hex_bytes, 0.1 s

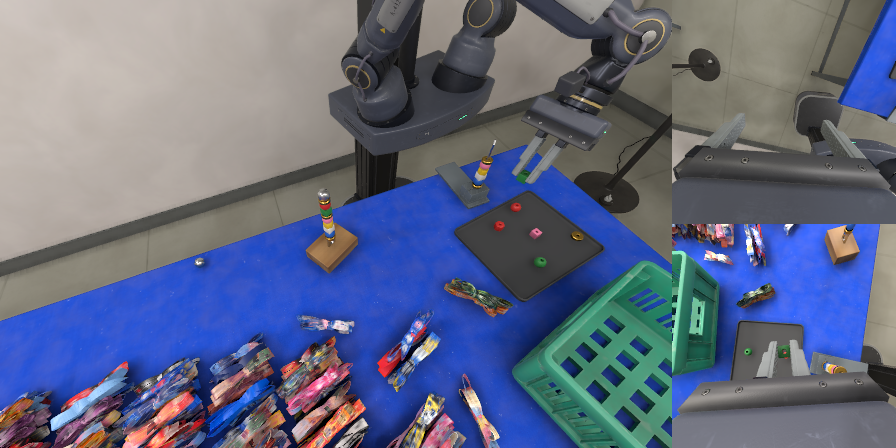R 316 421 408, -40 87 -31, -61 1 80, 17. L 746 284 783, 0 100 0, -86 0 -51, 110. Base. Camera 607, -6 80 59, 100 8 0

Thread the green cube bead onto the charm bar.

7E28E078C7A28018B6E45800800800800800800000800800800
